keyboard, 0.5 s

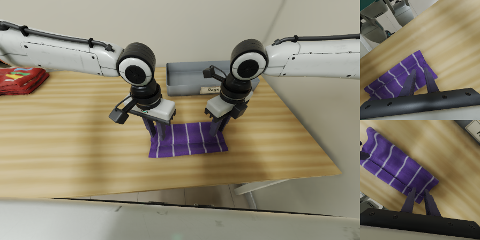R 135 382 243, 0 100 0, 83 0 55, 27. L -79 381 223, 0 100 0, -93 0 36, 27. Base. Head 3 53. Camera 436, 0 80 61, 100 0 0

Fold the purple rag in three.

R> a11 f14 w3 e17 x11 L> d13 f14 w4 q18 x11
